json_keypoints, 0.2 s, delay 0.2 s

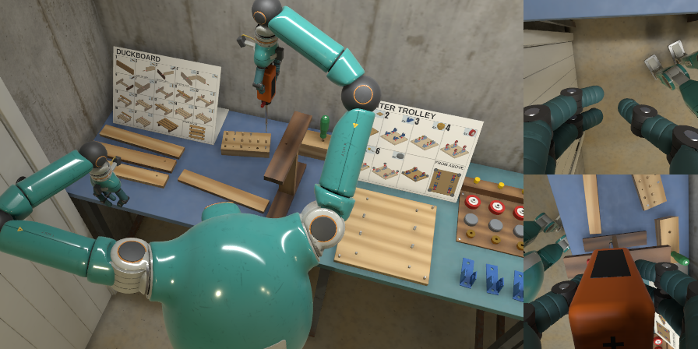R 421 -187 519, 0 1 -100, 79 -62 0, 35, tips 0 -25 144, 12 27 146, -12 27 146. L 345 299 212, 2 0 -100, -57 -82 -1, 12, tips 0 15 145, 12 -14 147, -12 -14 147. Base. Camera -558 45 1483, 57 -13 -81, -23 -97 -1
{"right": {"points": [420.6, -188.7, 639.3, 399.5, -170.3, 519.4, 442.9, -204.4, 519.2], "thumb": [0.0, -25.3, 144.3], "index": [11.5, 26.8, 146.3], "middle": [-11.5, 27.1, 146.1]}, "left": {"points": [342.7, 299.4, 332.1, 335.6, 285.8, 212.0, 354.2, 312.5, 212.2], "thumb": [0.0, 15.3, 145.4], "index": [11.5, -14.3, 147.0], "middle": [-11.5, -14.3, 147.0]}, "base": [0.0, 0.0, 0.000]}

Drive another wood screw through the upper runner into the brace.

{"right": {"points": [393.0, -245.6, 630.7, 375.8, -233.1, 510.9, 409.1, -255.6, 510.5], "thumb": [0.0, 10.1, 127.4], "index": [11.5, -4.2, 134.3], "middle": [-11.5, -4.0, 134.3]}, "left": {"points": [342.6, 299.6, 331.4, 335.2, 285.8, 211.3, 354.1, 312.9, 211.6], "thumb": [0.0, 15.7, 145.6], "index": [11.5, -14.6, 147.1], "middle": [-11.5, -14.7, 147.1]}, "base": [-0.1, 0.0, 0.000]}
